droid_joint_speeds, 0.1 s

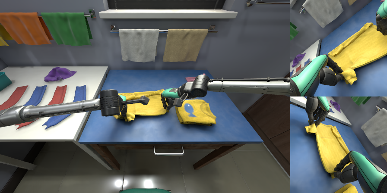R joints 114 51 -121 110 76 -32 23, 528 -112 786, -1 0 -100, 72 69 -1, 0, tips 14 35 125, 20 48 125, 6 51 126, -13 47 122, -28 49 109. L joints 83 47 -87 126 36 -88 89, 478 101 801, -1 1 -100, -99 -16 1, 0, tips 15 -37 125, 22 -51 126, 6 -51 125, -13 -47 122, -27 -49 109. Torso joints 173. Base. Head 0 33. Camera 183 0 1216, 70 0 -71, 0 -100 0

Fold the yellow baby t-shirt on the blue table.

[0.03, -0.07, 0.04, -0.08, 0.08, -0.09, 0.04, 1.00, 0.000, 0.000, 0.000, 0.000, 0.000, 0.000, 0.000, 0.000, 0.000, 0.000, 0.000, 0.000, 0.000, 0.000, 0.000, 0.06, 0.05, 0.06, -0.15, 0.16, 0.26, -0.39, 1.00, 0.000, 0.000, 0.000, 0.000, 0.000, 0.000, 0.000, 0.000, 0.000, 0.000, 0.000, 0.000, 0.000, 0.000, 0.000, 0.000, 0.000, 0.000, 0.00, 0.00, 0.00]
